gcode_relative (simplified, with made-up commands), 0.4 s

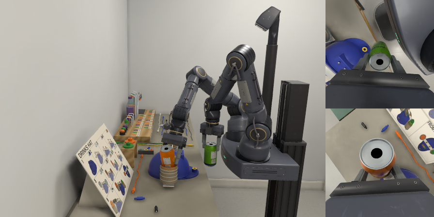R 463 212 129, 21 36 -91, 87 -50 0, 64. L 255 80 152, 0 0 -100, -87 50 0, 64. Base. Camera 443 1437 648, 4 -98 -22, -100 -5 2

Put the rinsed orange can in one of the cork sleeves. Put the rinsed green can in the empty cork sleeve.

T1 G91 G1 X0.1 Y-0.2 Z0.6 A-0.2 B-0.1 C0.2 S61.8
T2 G91 G1 X0.0 Y0.0 Z0.0 A0.0 B0.0 C0.0 S62.8
